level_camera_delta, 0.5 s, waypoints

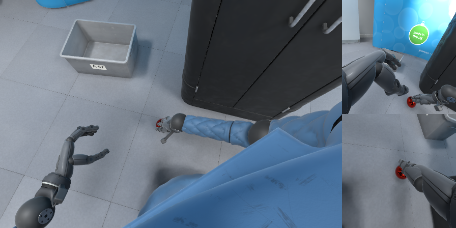R 8 836 204, 22 92 -34, -55 40 73, 28, tips 58 103 74, 33 142 97, 6 153 102, -22 144 97. L -227 528 112, 64 59 49, 51 15 -85, 62, tips 17 -7 123, 27 -86 125, 6 -86 125, -16 -87 121. Head -30 69. Camera 969, 0 93 36, 100 0 0

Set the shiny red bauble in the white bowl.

R483520534492492491499t500500500i500500500m500500500r500501500 L501500500500500500499t500499500i500501500m500500500r500500500 E500499
